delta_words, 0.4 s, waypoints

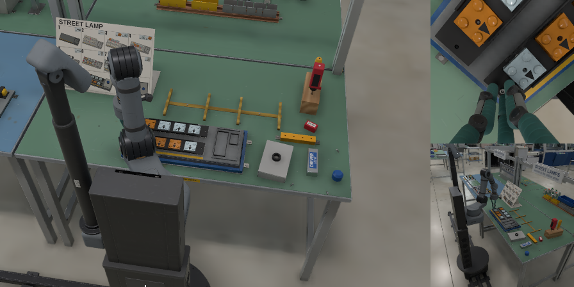R -269 1385 1213, 1 100 0, 98 -1 -18, 12. Base. Camera 1453, 3 76 65, 100 -3 0

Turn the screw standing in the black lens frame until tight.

R tipaway 0 close 12 B500500500
